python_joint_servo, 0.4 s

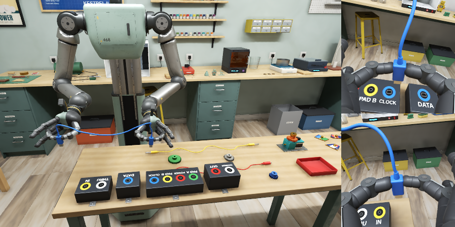R joints -2 23 -38 108 40 -25 100, 624 -183 247, 98 -5 -21, -5 -100 1, 11, tips 0 -17 128, 23 77 145, 0 12 131, -23 77 145. L joints -1 20 -42 101 42 -16 108, 617 154 212, 98 3 -17, 4 -100 9, 11, tips 0 17 128, 23 -78 145, 0 -12 131, -23 -78 145. Torso joints 872. Base. Camera 1263 157 631, -90 10 -43, 11 99 0
right.servo_j([-0.027, 0.396, -0.656, 1.893, 0.699, -0.432, 1.754])
right.gripper.move(0.011)
right.move_thumb(0.000, -0.017, 0.128)
right.move_index(0.023, 0.077, 0.145)
right.move_middle(0.000, 0.012, 0.131)
right.move_ring(-0.023, 0.077, 0.145)
left.servo_j([-0.022, 0.349, -0.729, 1.763, 0.733, -0.283, 1.886])
left.gripper.move(0.011)
left.move_thumb(0.000, 0.017, 0.128)
left.move_index(0.023, -0.078, 0.145)
left.move_middle(0.000, -0.012, 0.131)
left.move_ring(-0.023, -0.078, 0.145)
torso.move(0.872)
base.move(0.000, 0.000, 0.000)

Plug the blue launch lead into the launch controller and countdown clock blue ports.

right.servo_j([0.110, 0.331, -0.649, 1.678, 0.630, -0.386, 1.838])
right.gripper.move(0.000)
right.move_thumb(0.000, -0.006, 0.121)
right.move_index(0.023, 0.076, 0.145)
right.move_middle(0.000, -0.007, 0.119)
right.move_ring(-0.023, 0.077, 0.146)
left.servo_j([0.114, 0.250, -0.735, 1.374, 0.683, -0.135, 1.983])
left.gripper.move(0.000)
left.move_thumb(0.000, 0.001, 0.117)
left.move_middle(0.000, 0.012, 0.114)
